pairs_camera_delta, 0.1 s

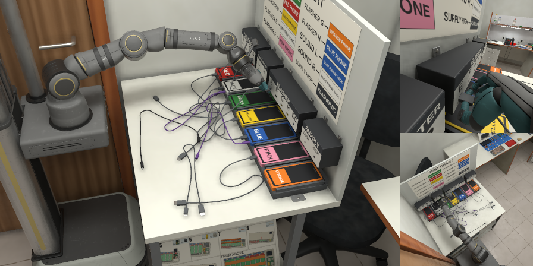R 237 -151 1468, 61 53 59, 21 61 -77, 2, tips 13 31 90, 15 54 91, 5 38 53. Base. Camera 1760, -1 -76 -65

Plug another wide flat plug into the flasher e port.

position x=+0 y=-1 z=+0 rotation rx=-0.1 ry=-0.1 rz=-0.5 grip=-2 thumb thumb_x=+1 thumb_y=+0 thumb_z=+0 index index_x=+0 index_y=-1 index_z=+0 middle middle_x=+0 middle_y=-1 middle_z=+0
